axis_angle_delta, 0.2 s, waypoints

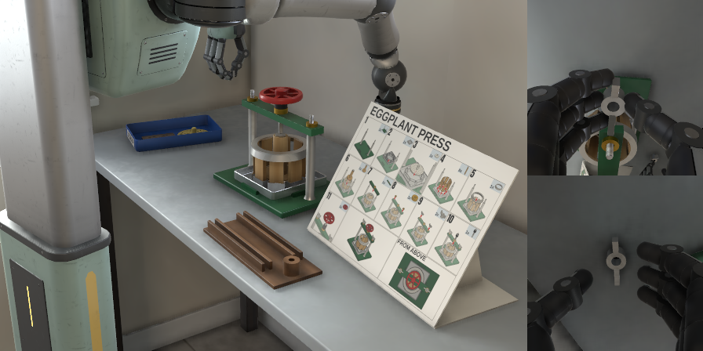R 646 -167 56, 0 -1 -100, -89 46 0, 40, tips 0 -30 145, 23 28 146, 0 28 146, -23 28 146. L 539 239 240, 1 0 -100, 99 -16 1, 16, tips 0 16 145, 23 -10 144, 0 -17 146, -23 -11 145. Base. Camera -758 -1177 780, 65 65 -39, 71 -71 0

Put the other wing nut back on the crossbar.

right position: -0.1 0.1 -1.9; rotation: -0.02 0.06 -1.00 1.6; gripper: 4.0; thumb: 0.0 0.0 0.0; index: 0.0 0.0 0.0; middle: 0.0 0.0 0.0; ring: 0.0 0.0 0.0
left position: 0.0 0.0 0.0; rotation: -0.15 -0.39 -0.91 0.2; gripper: 0.1; thumb: 0.0 -1.6 -0.6; index: 0.0 0.6 -0.3; middle: 0.0 1.6 -0.6; ring: 0.0 0.6 -0.2
base: 0.0 0.0 0.0
